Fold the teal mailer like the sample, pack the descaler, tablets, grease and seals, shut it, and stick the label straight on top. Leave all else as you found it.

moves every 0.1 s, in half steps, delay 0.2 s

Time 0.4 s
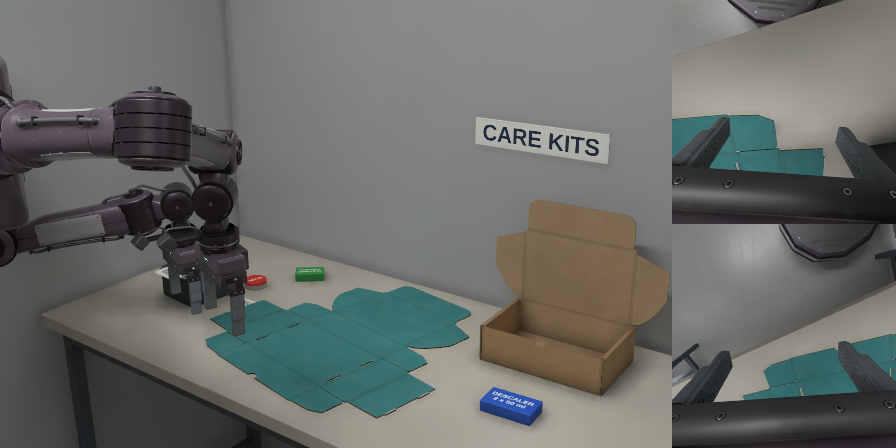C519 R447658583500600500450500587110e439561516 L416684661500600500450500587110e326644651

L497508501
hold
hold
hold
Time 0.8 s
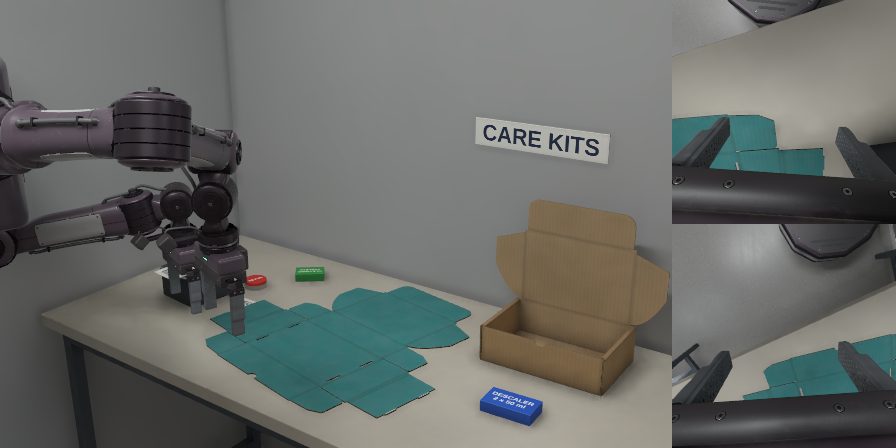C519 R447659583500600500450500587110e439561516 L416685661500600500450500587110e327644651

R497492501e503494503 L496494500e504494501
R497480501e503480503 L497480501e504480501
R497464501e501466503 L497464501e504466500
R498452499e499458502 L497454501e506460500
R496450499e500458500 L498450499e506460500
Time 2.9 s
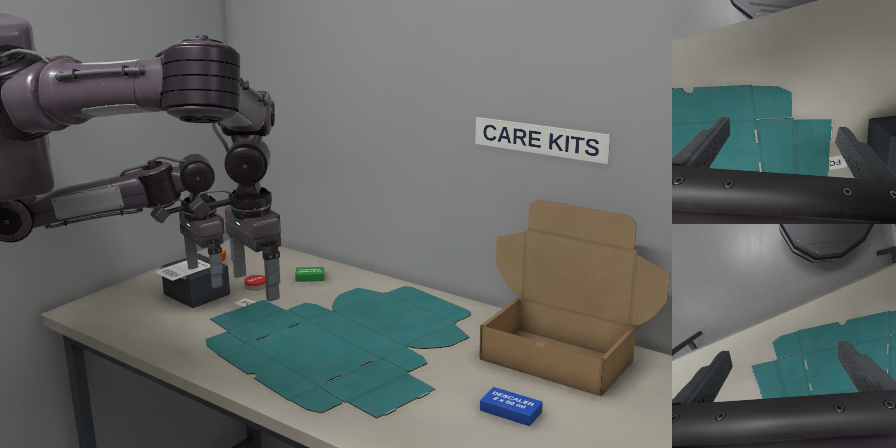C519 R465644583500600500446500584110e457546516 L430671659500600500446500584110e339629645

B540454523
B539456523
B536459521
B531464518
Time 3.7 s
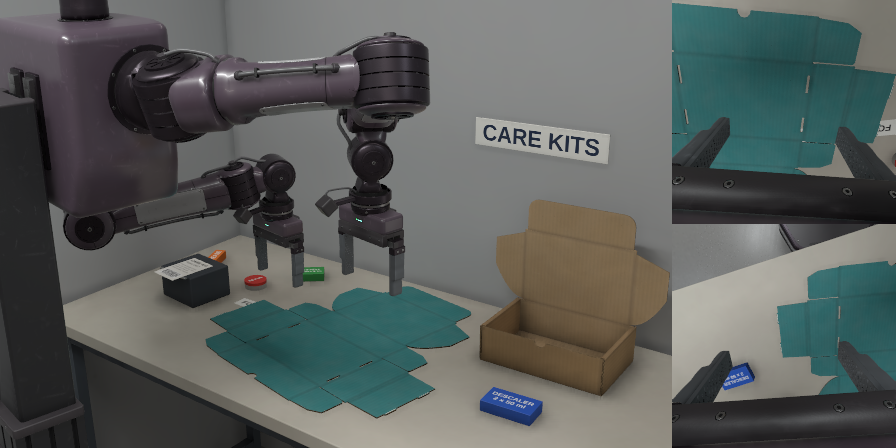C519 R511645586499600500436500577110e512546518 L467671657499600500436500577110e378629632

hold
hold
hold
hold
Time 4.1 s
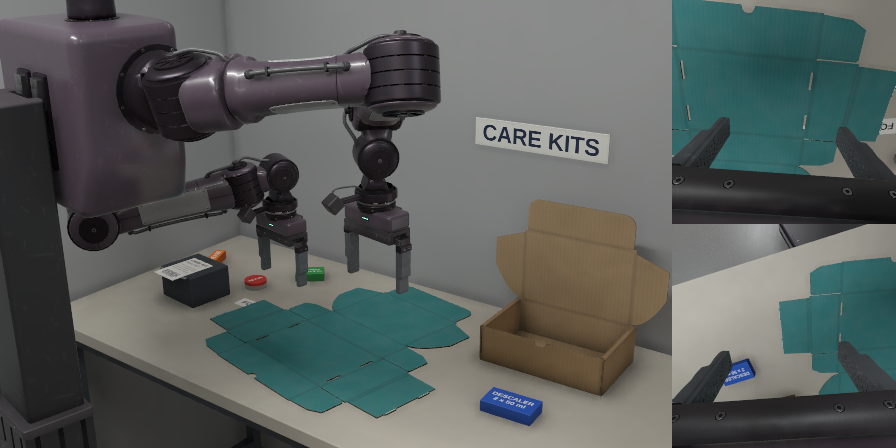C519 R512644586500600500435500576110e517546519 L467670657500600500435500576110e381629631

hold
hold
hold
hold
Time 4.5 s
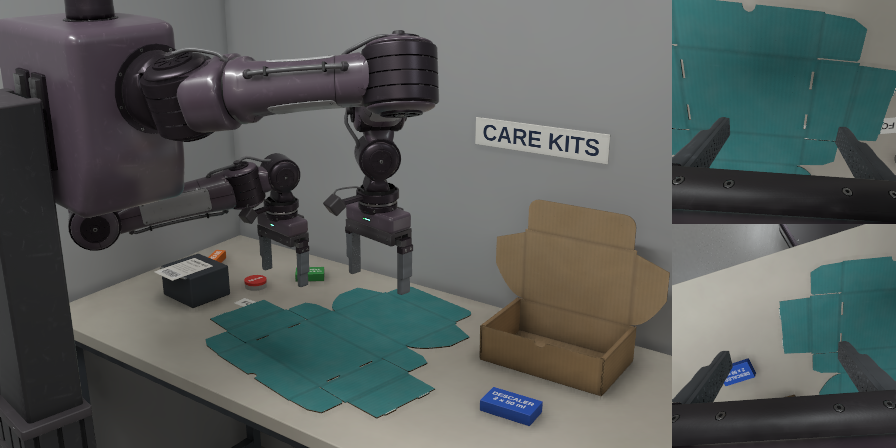C519 R513644586500600500435500576110e517546519 L468671657500600500435500576110e382629631

hold
L497500501
L492508505503498499500
L479520516508496495500
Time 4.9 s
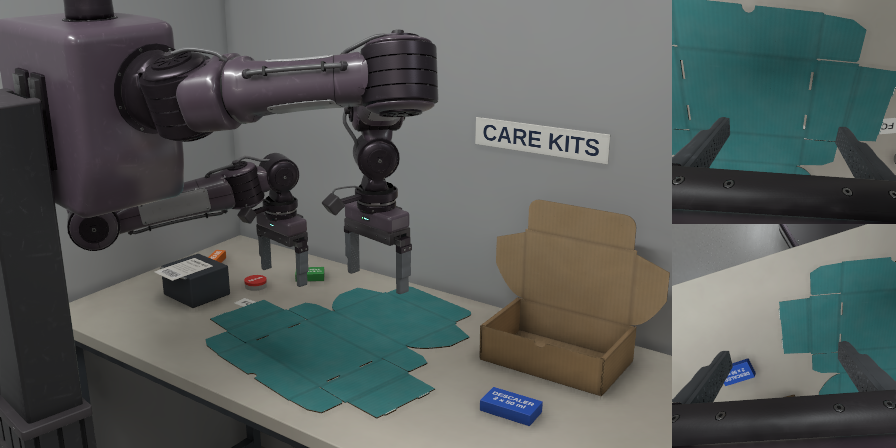C519 R512644586500600500435500576110e517546519 L467671657500600500435500576110e382629631

L459534527511494490500
L442544535514492488500
L431548538518490485500
L424544534518492481500e397488497
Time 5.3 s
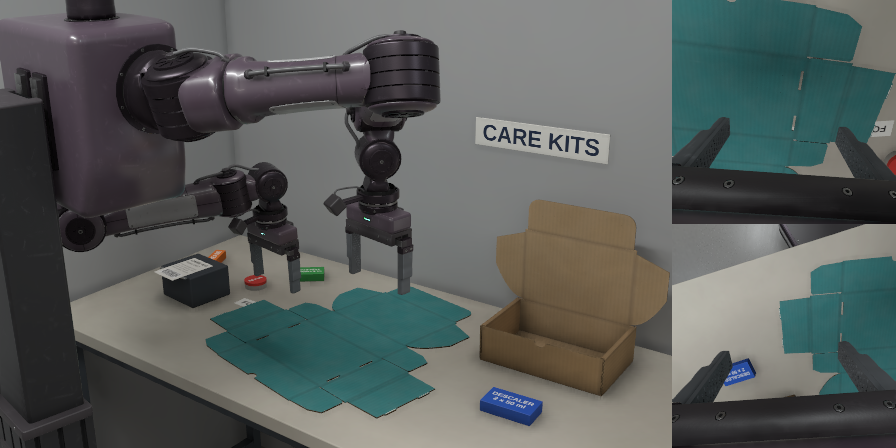C519 R513644586500600500435500576110e517546519 L462677661504600506433498574110e375630632

L425536525518498478500e390478498
L427526513515502479500e392468502
L436514502510504478500e402460505
L446504489506508478500e413458507
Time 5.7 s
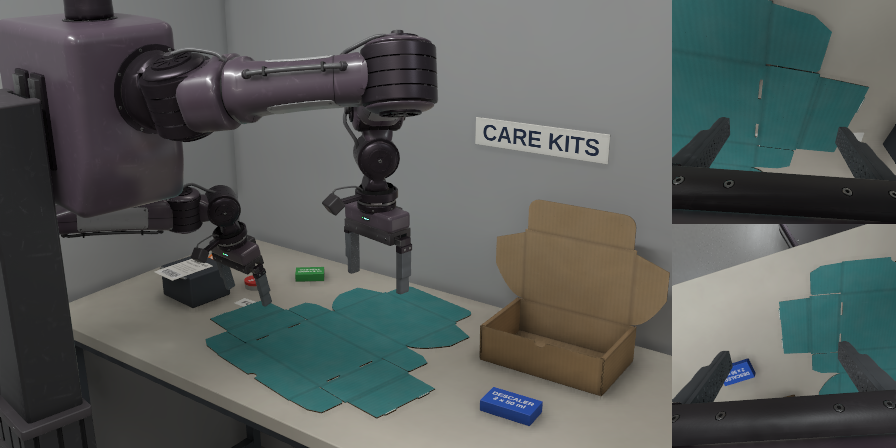C519 R512644586500600500435500576110e517546519 L446686668518596520429499571110e352627631

L457498482502510480500e429460507
L470496480501508487500e450466506
L482496483499506490500e470476503
L492496490
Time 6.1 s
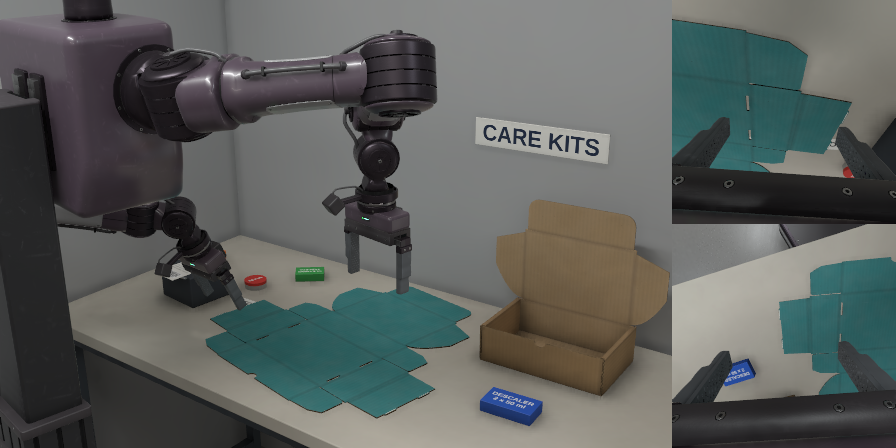C519 R512644586500600500435500576110e517546519 L435686665534591522434506575110e331618633

hold
hold
hold
hold
L497500498
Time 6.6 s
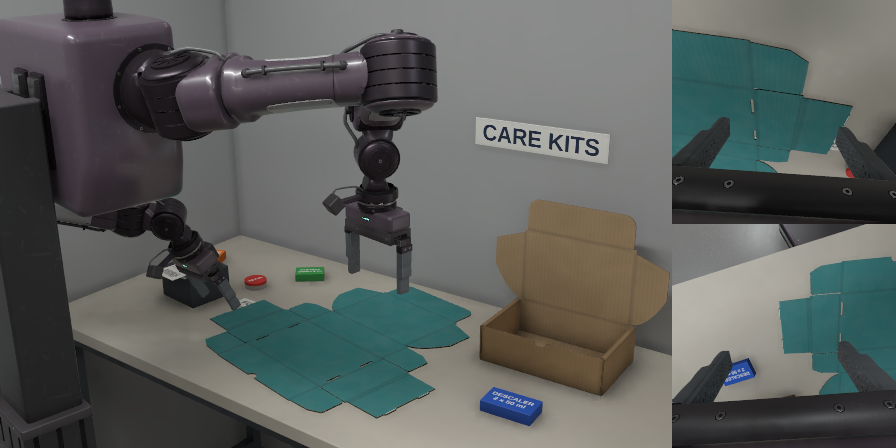C519 R513644587500600500435500576110e517546519 L433686664537590521436509576110e327614633

L495500497
hold
hold
hold
hold
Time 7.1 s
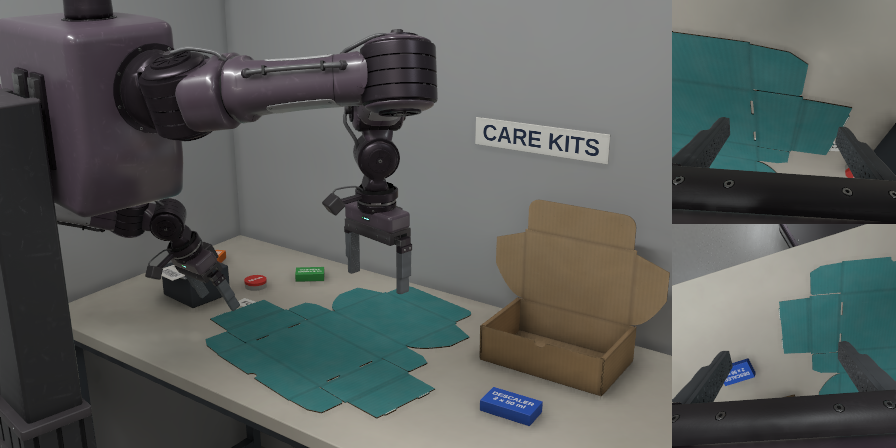C519 R512644586500600500435500576110e517546519 L433686663537590521436509576110e327614633

R496500502
R492504505502496501500
R489508510504494500500
R486510515506494501500e502514504
R482512522508490502500e503520506
R480516526509488501500e504524509
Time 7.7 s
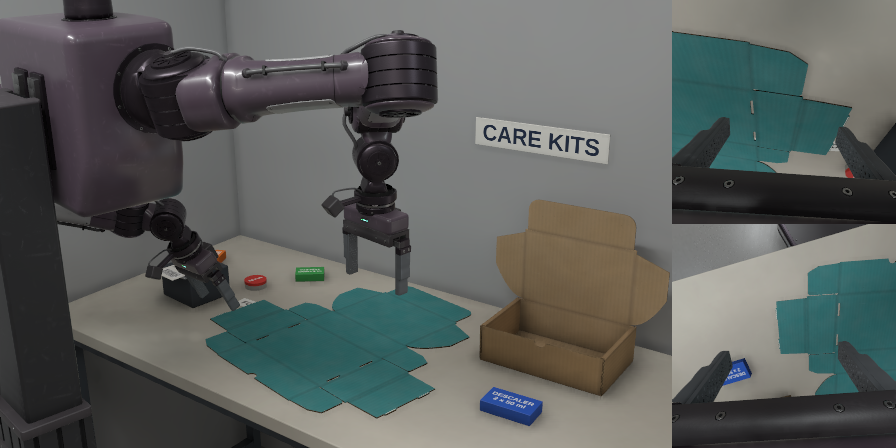C519 R511645588499600501433498575110e517546520 L433686663537590521436509576110e327614633

R476520530511488502500e504524509 L497498501
R469522533512488503500e504530509
R467522536513486501500e502534504
R465522540515486502500e501538505
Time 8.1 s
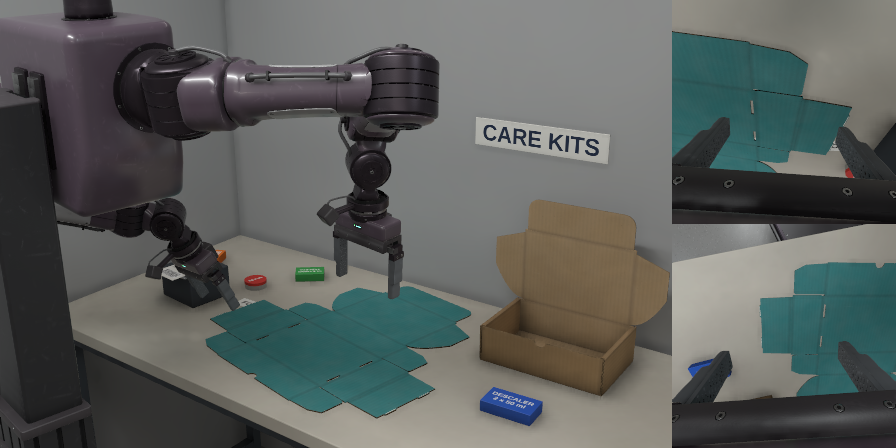C519 R507649594497600508428493569110e518551521 L433686663537590521436509576110e327614633

R461524542517486503500e500542504
R458524543520486502500e496544502
R457522545520488502500e497544498
R456520544520488502500e494548499
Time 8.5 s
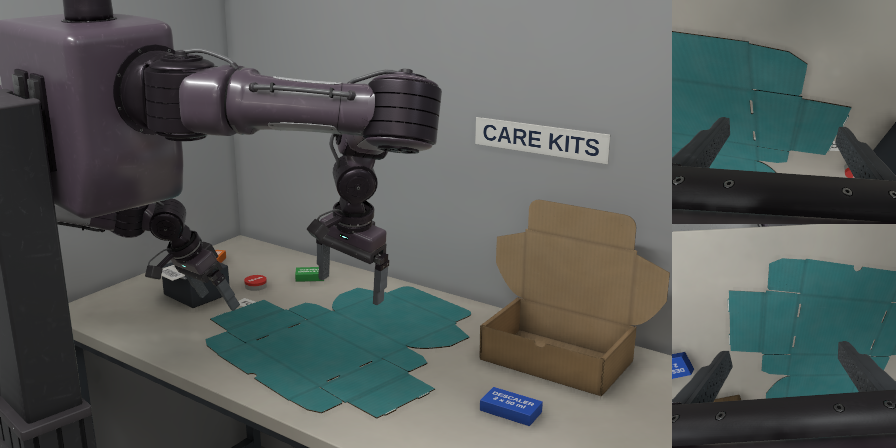C519 R500655603494598519421484559110e518560522 L433686664537590521436509576110e327614633

R458518543521490501500e490548497
R460518541522494499500e488548493
R461516539522496499500e484550491
R464514537519498500500e481554489
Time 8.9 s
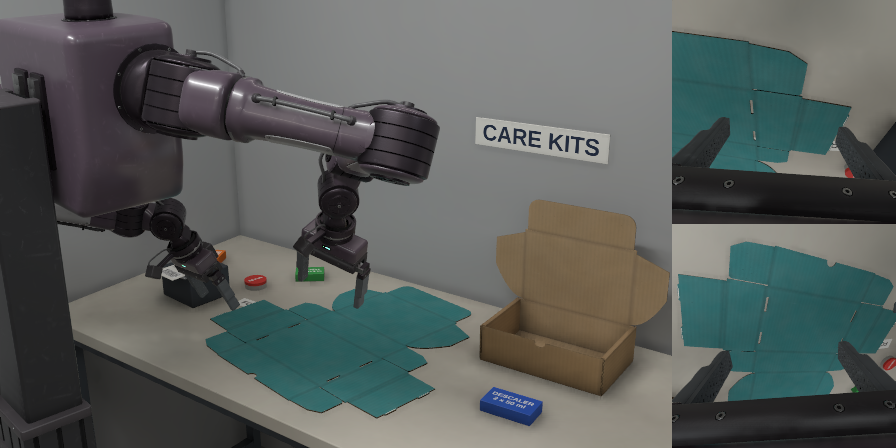C519 R491660613490594533416475548110e516570522 L433686664537590521436509576110e327614633

R470514531517502498500e476556486
R476514525518504497500e472552481
R483514520516506496500e471546478
R489514514512508495500e468546479
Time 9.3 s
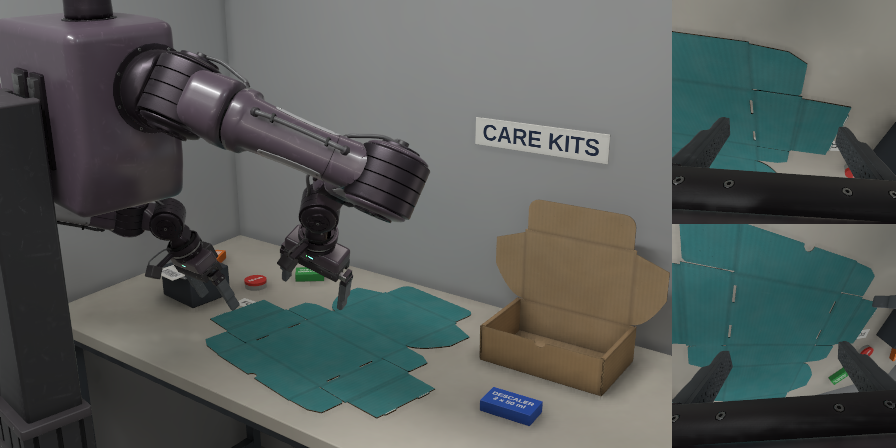C519 R483663621491588546416469543110e512582520 L433686664537590521436509576110e327614633

R493516508510510494500e465544477
R498518499509512493500e462540473
R505520491504514493500e462536470
R509520484501516494500e461532472
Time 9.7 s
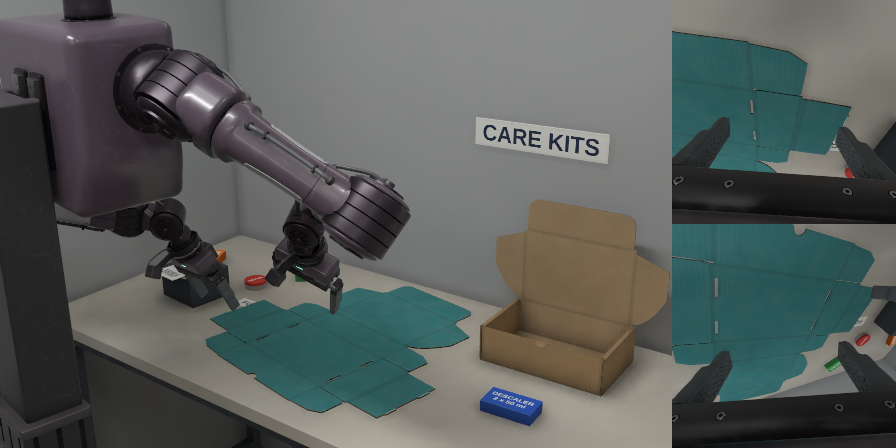C519 R481667625497584555417467545110e505592515 L433686663537590521436509576110e327614633

R511522477500516493500e459528471
R513526470497516494500e460524469
R514526464494514494500e461520472
R514526460492514493500e461516472
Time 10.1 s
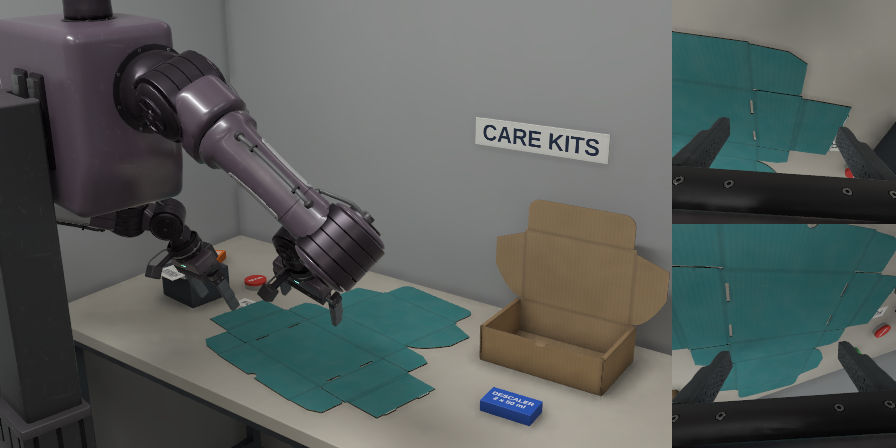C519 R483672622507583556421471554110e496599508 L433686663537590521436509576110e327614633

R514526457491514492500e464512474
R513526454490514494500e466510475
R511524453489514496500e468506476
R510522455489512496500e471504478
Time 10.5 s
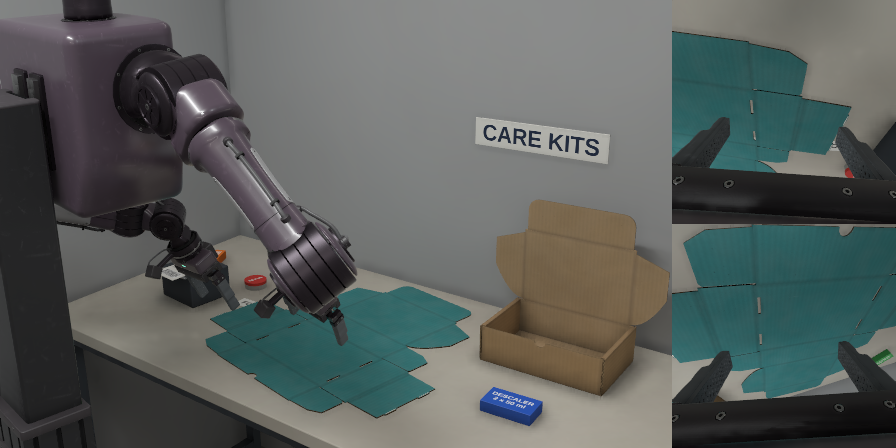C519 R486678613517585549427478564110e488603501 L433686663537590521436509576110e327614633

R509518457490508497500e474502480
R507516460490508497500e478502482
R504514465490508497500e482502487
R503510472492506498500e484500491
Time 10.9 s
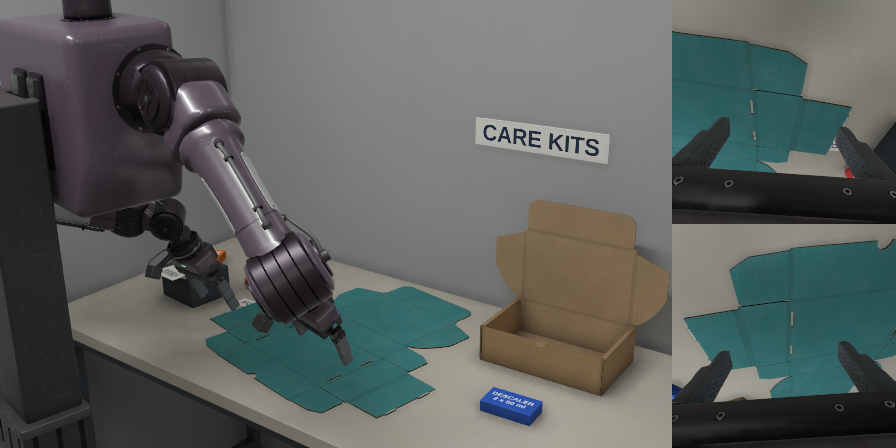C519 R489683603523588540432485572110e481604496 L433686663537590521436509576110e327614633

R502506480497504498500e489500491
R501504487497502498500e493500496
R500502493
R499500497
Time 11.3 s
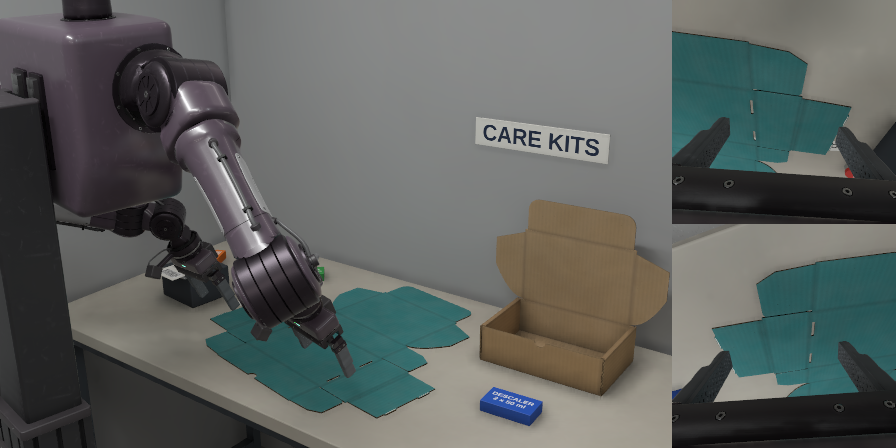C519 R490686597527590534435490576110e478604494 L433686663537590521436509576110e327614633

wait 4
R498498499
hold
R497498498
hold
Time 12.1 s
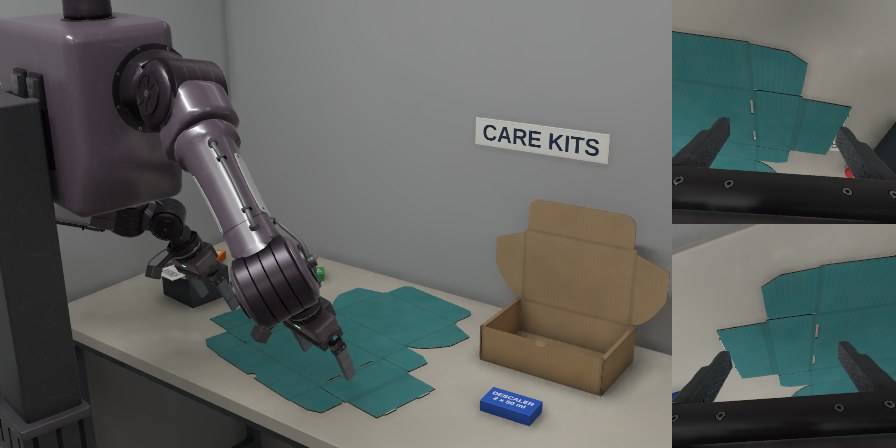C519 R490686596527590533435492576110e477603494 L433686663537590521436509576110e327614633

hold
hold
R499512502500500500460 L498514499500500500460
R499528502500500500460 L501528498501500498460
R497532501500500500460 L501532498501500498460
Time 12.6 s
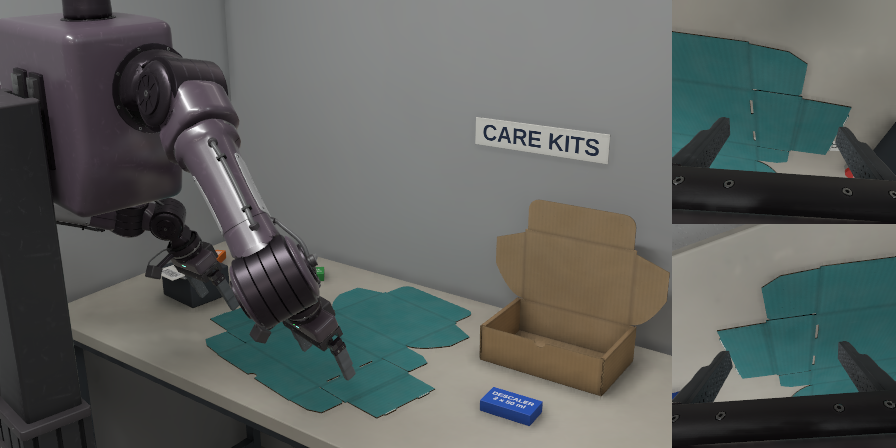C519 R490686596527590533435492576110e477603493 L433686663537590521436509576110e327614633

R497532501 L498532499
R497532501 L498530499500500500460
R498532499 L501530498500500500469
R497530501 L501532498
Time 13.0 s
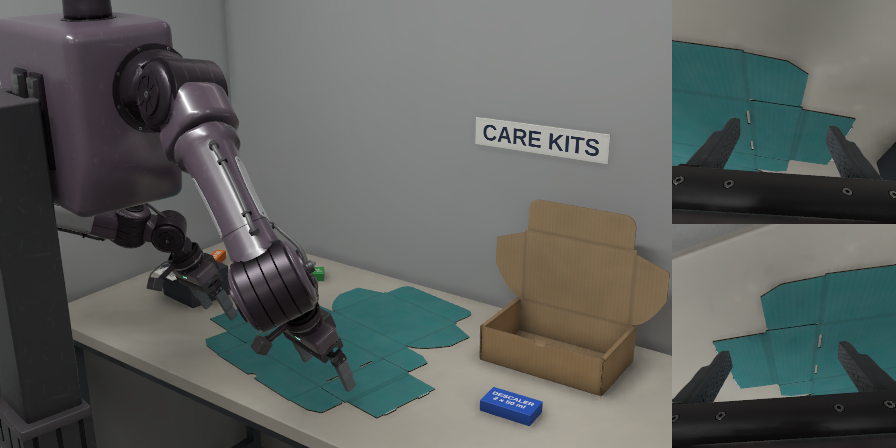C519 R490693596527590533436492576110e476606496 L433693663537590521436509576082e328615634

R497530501500500500460 L498532499
R498532499500502500460 L498532499
R497530501500502500473 L501530498
R497522501 L501522498
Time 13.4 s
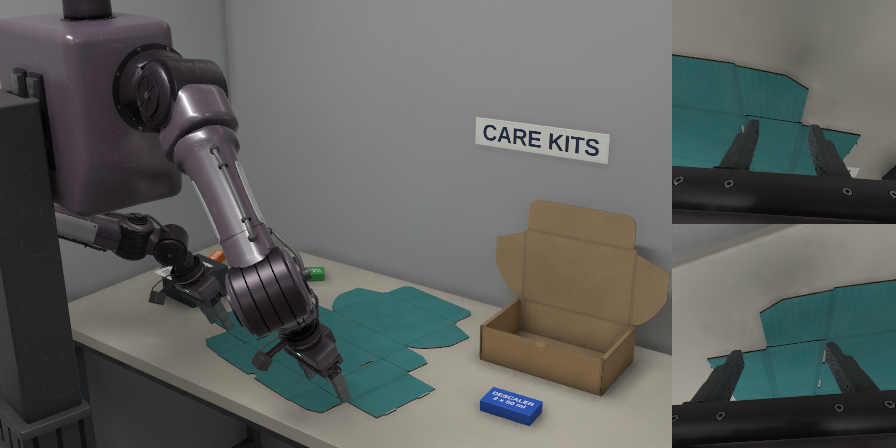C519 R490700597527590533435492576077e475609498 L433700663537590521436509576051e331617634

R497514501 L499512497
R492506505 L502506492
R489500510 L507500488
R491498507 L505498491
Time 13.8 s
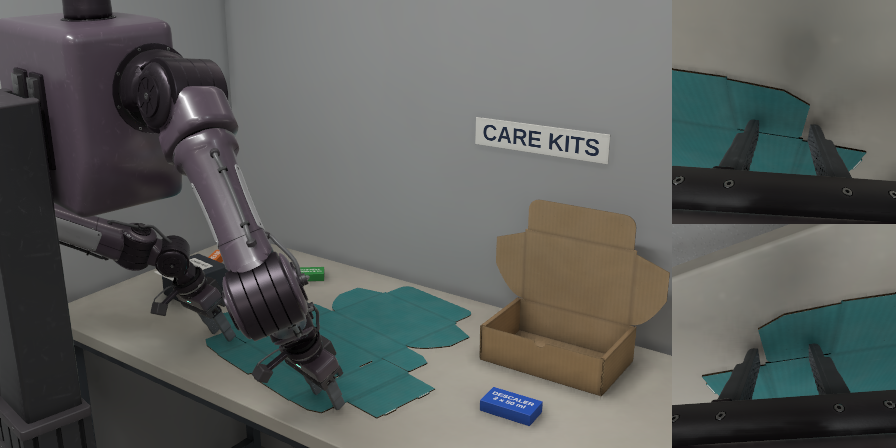C519 R490706597527590533436492576050e473611500 L434706663537590521436509576051e333618634

R494496506 L504496493
R494488506 L504488493
R492478505 L504480493
R489470507503498502500 L505472491
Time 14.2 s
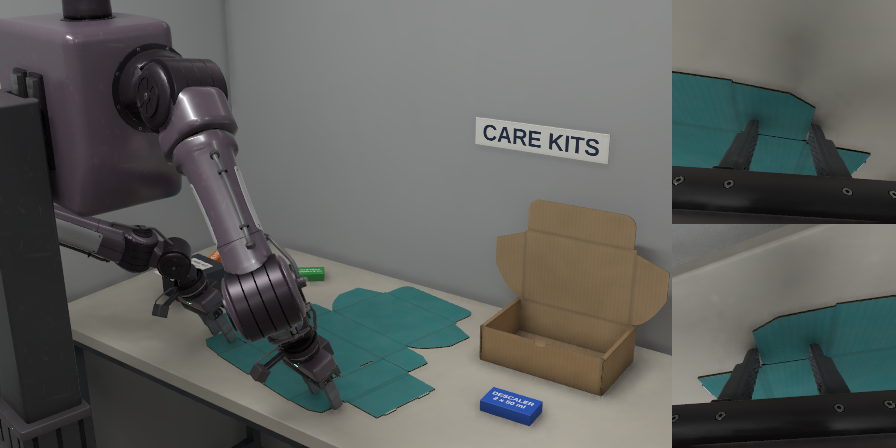C519 R489706598528591532436493577051e473612501 L435706662537590522435508576051e334618633

R487466511 L507466488
R485464514 L509462484
R483464518 L514464480
R479466520 L516468477
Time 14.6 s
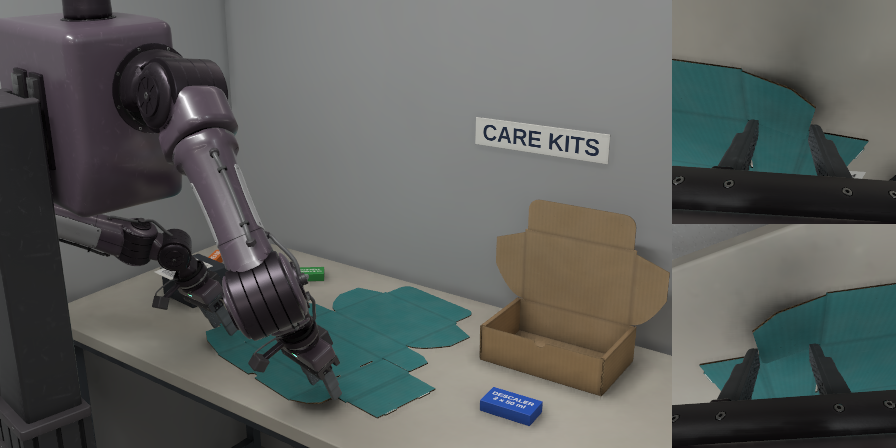C519 R489700598528590532436492577051e474610499 L435700661537590522435508576052e332618633

R483472518 L514474480
R505488491e508486486 L490490508498500496500
R529510463505500503500e515472471 L467510536496500495500
R529546463507500504500 L468546535494500494500
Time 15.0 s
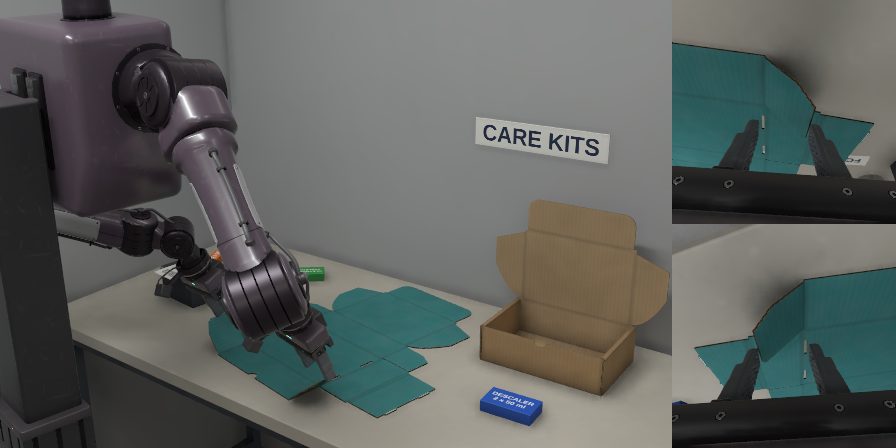C519 R486693601528590532436492576051e474610499 L438693658537590522435508576051e332617634

R511574481508500507500 L485574514492500493500
R491554507 L504554493
R480512523 L518512478
R477470524503500502500 L518470473497500498500
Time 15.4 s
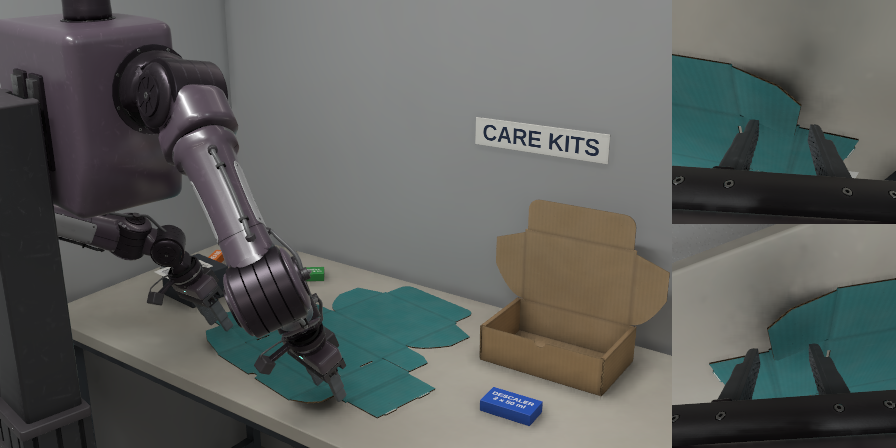C519 R491702595524590536436487576050e474609497 L433702664540590518436513575051e331617632

R479442520505500503500 L516442477496500495500
R473440526505498503500 L520442470496502495500
R470454531 L526454467
R469466537 L531466463
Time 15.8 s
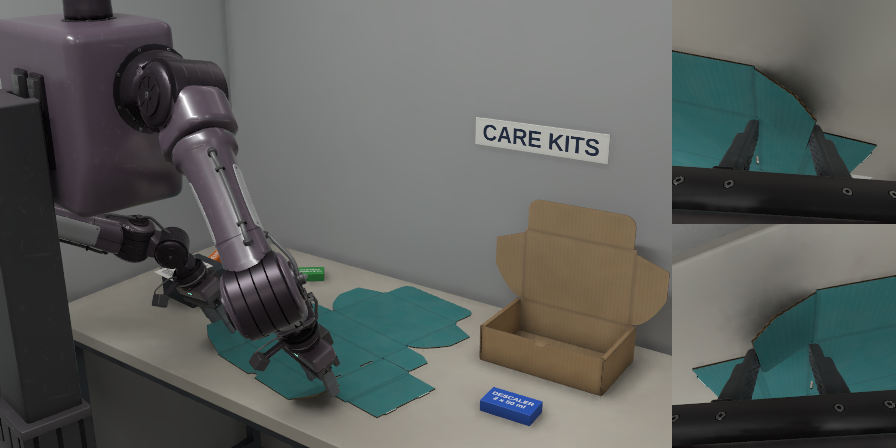C519 R487698600523589538437484576051e473610498 L437698660542589517436516575051e331618630

R467476541 L532476461e516508505
R466490538504500505500 L531490463495500497500e516510500
R467504536509500508500 L529504463491500492500
R468512535513500510500e490516517 L527512462488500488500
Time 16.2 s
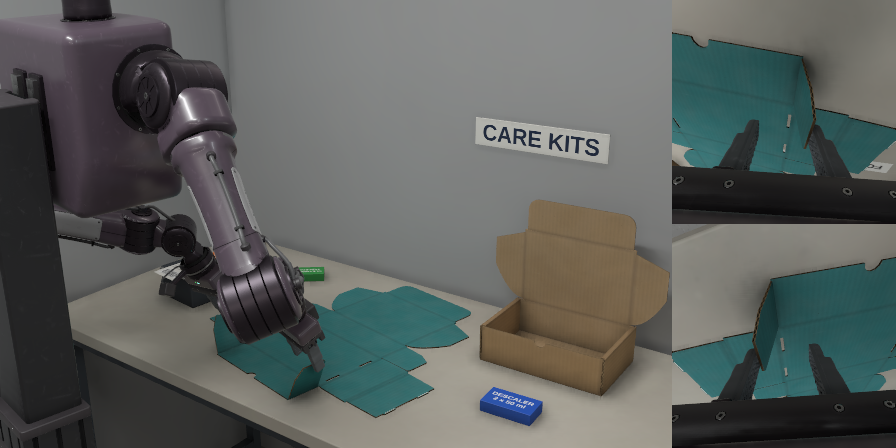C519 R480690608522589539436483575050e472613501 L443691652543589515437518575051e333619629

R468516535514500511500e490514517 L527516462488500488500
R471526529513500513500 L525524466486500489500
R476532525513500513500 L522532471486500489500
R482538519514500511500 L516540481487500487500
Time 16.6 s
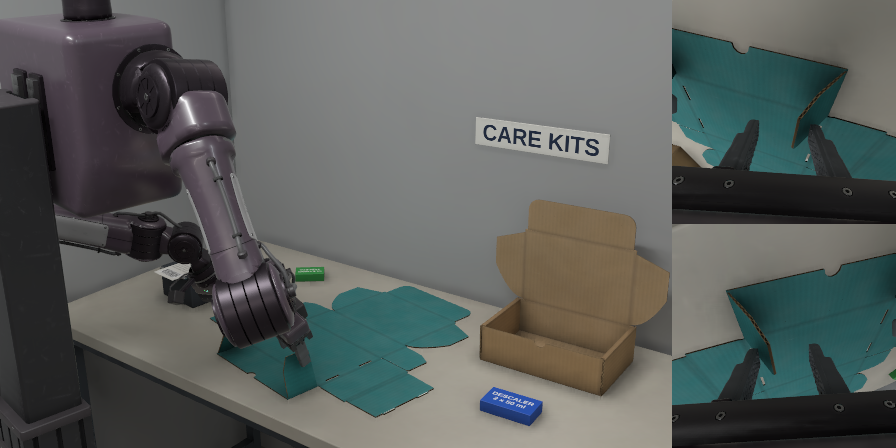C519 R474693616516587547438472573050e469616505 L450693644549587508438528573051e337621626

R486540512513500510500 L510540487487500487500
R492526505508500507500 L504524493
R499500497502500501500 L498500499
R509466484493500496500 L487466511506502506500
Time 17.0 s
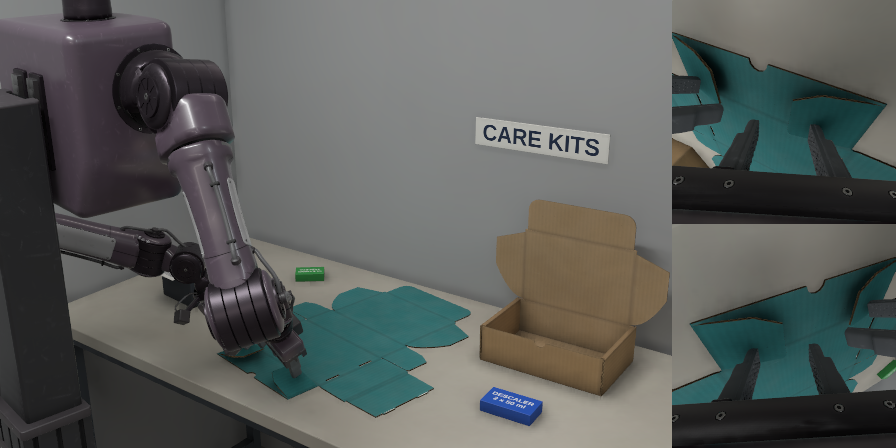C519 R470701621509583555441459570050e466619508 L454701639557582499441541569051e341623623

R522428471486500489500 L474428529513500513500
R531412460481500484500 L466412538519500516500
R537422461481500484500e529474478 L467424541519500516500
R562464490487500487500 L497464561513500513500
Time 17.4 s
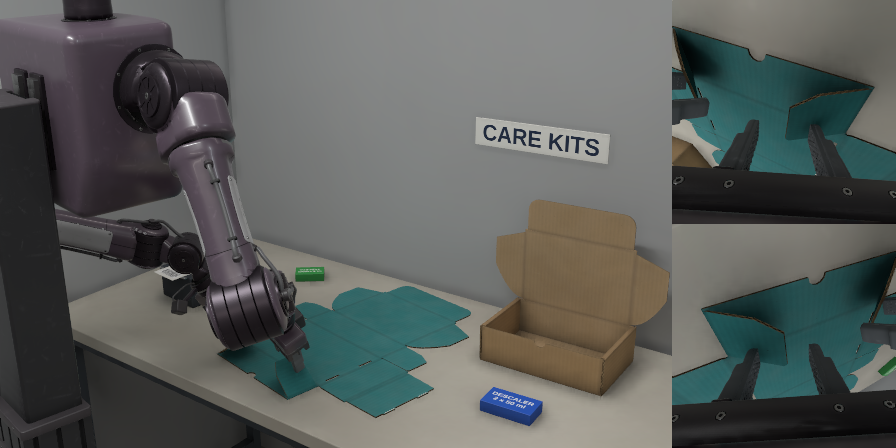C519 R472694618511585552440464572050e468616504 L452693642553585503439535571051e337621624

R588506520491500492500 L533506582509500508500
R599524533491500495500 L550524592506500506500
R598524535494500494500 L550526592506500506500
R595524533494500494500 L547524590507500504500
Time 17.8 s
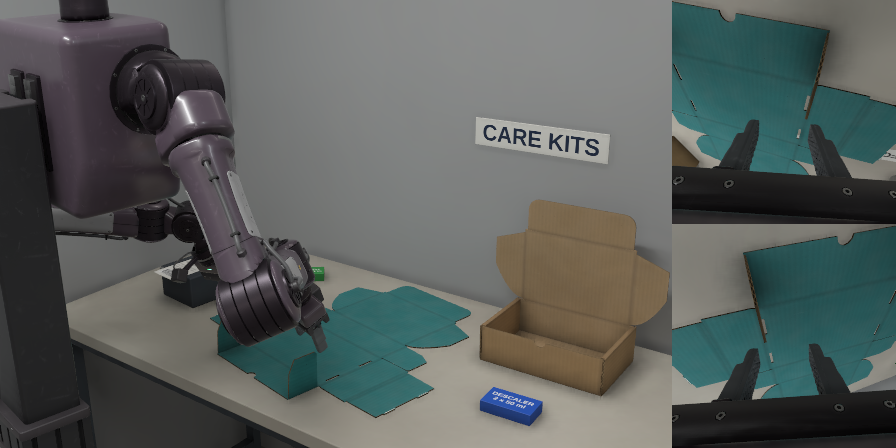C519 R486685615520588543437478575050e472615505 L451685656545588513437522575051e340623628

R594522530494500494500 L543522588507500504500
R592522529494500494500e532506563 L543522588507500504500
R594524530494500494500e537500568 L546522587507500504500
R596524531494500494500 L548522588506500506500
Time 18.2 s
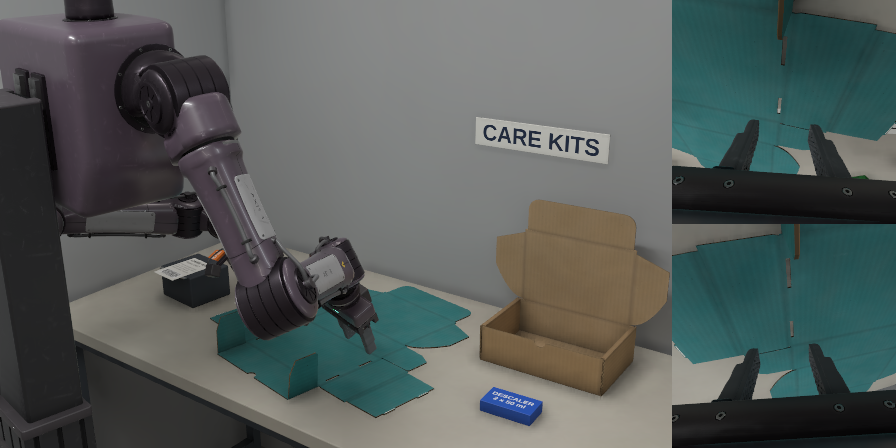C519 R508691623523590538437484576050e476619518 L462691676541589517436516575051e356628636

R588520528494500494500 L542522583506500506500
R553510517 L524512549
L505500512
R496496495
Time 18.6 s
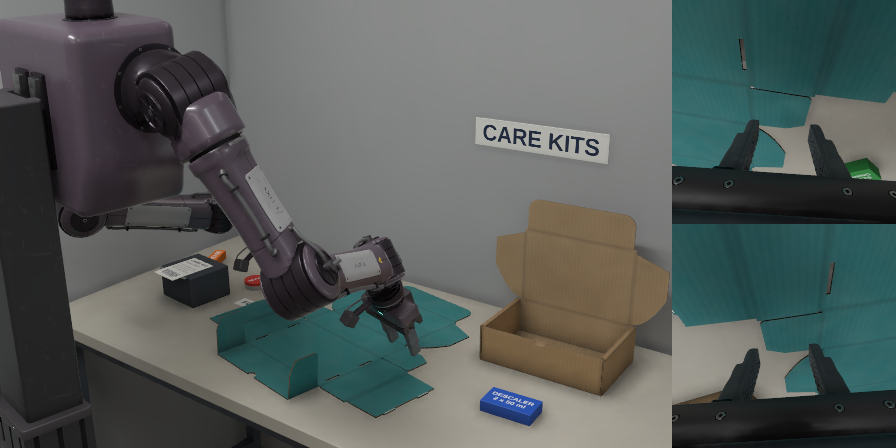C519 R529697630527590534436490576050e483619533 L473697696538590520436510576051e373627647

hold
hold
hold
R502502501 L503502502
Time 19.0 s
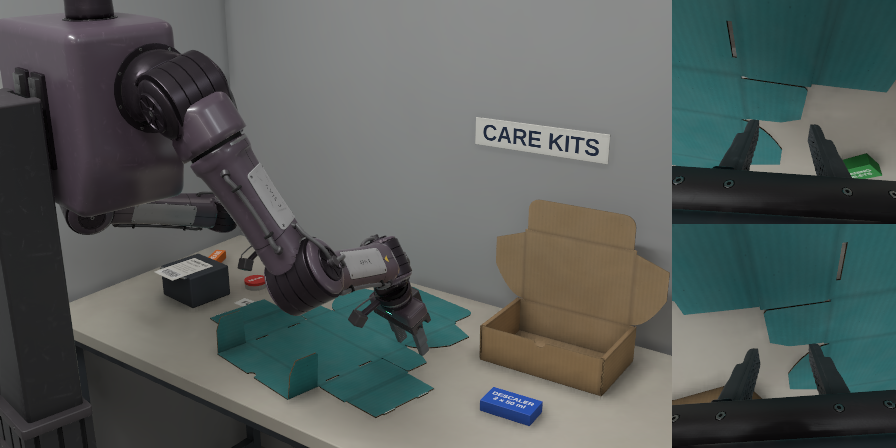C519 R531697630527590534436491576050e484619534 L474697698538590521436509576051e374627648

R502502501
L500498500
L498498499
hold
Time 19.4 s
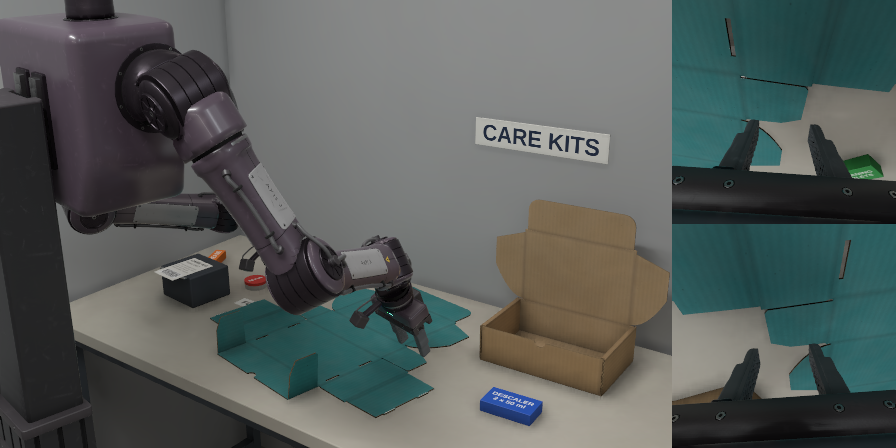C519 R532698631527590533436491576050e484619534 L474697698538590521436509576051e374627648

hold
R493524500 L497526501
R490546501 L497548501502500501500
R492538502 L498540499
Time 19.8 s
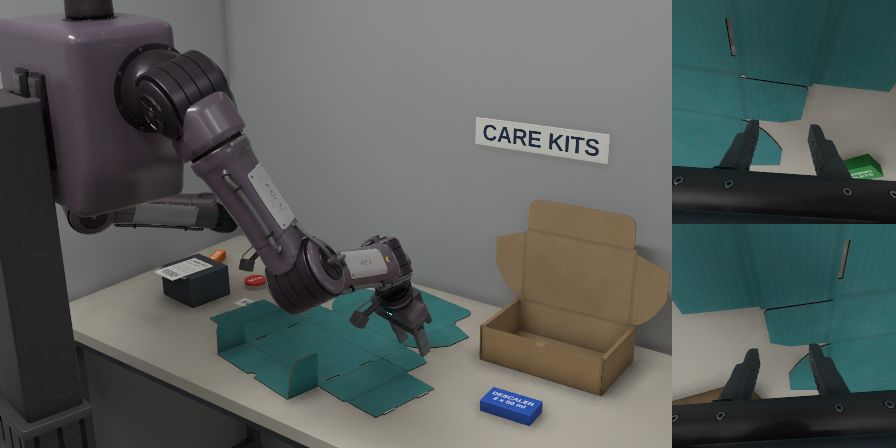C519 R531698631527590533436491576050e484619534 L474697698538590521436509576051e375627648

R495518504 L499518497
R492506505 L502506492
R489498507 L505500487
R491498507 L506498490
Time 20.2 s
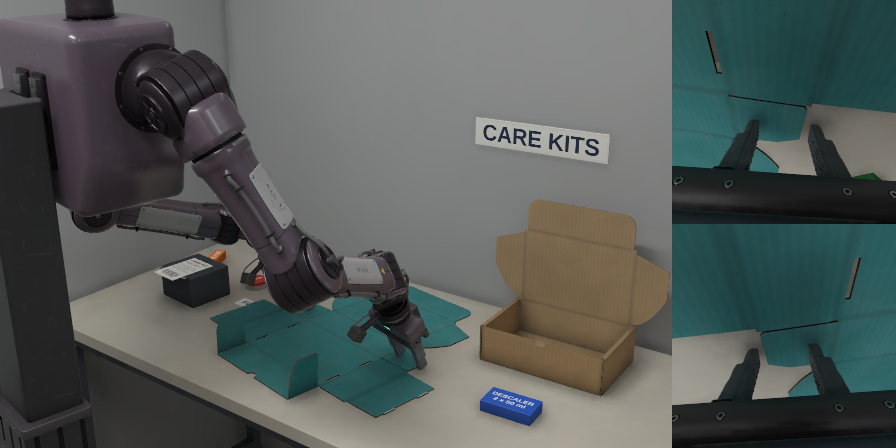C519 R530706632527590533436491576050e483620537 L474706698537590522436508576051e377626649

R495496504 L503496495
R495488504 L503488495
R494478506 L501478494
R490470508 L502470492
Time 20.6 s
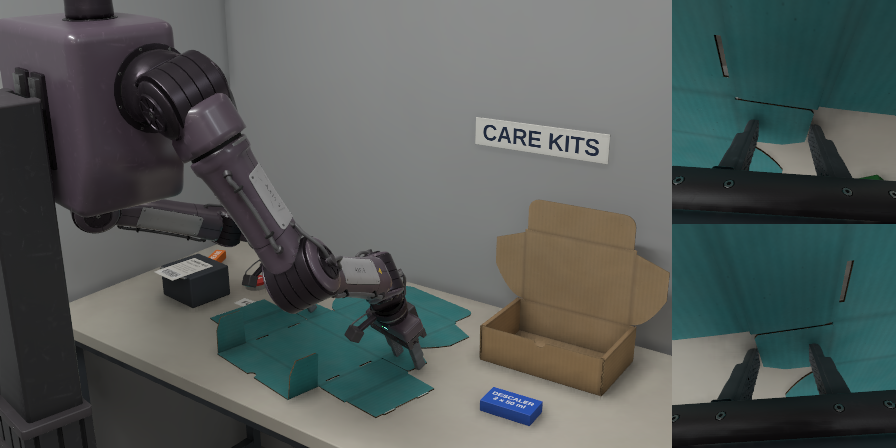C519 R529706632528590533436492577051e483620538 L475706697537590522436508576051e377626649

R488464509 L506466490
R486462512 L509464484
R484464516 L513464482
R482466519 L515466479
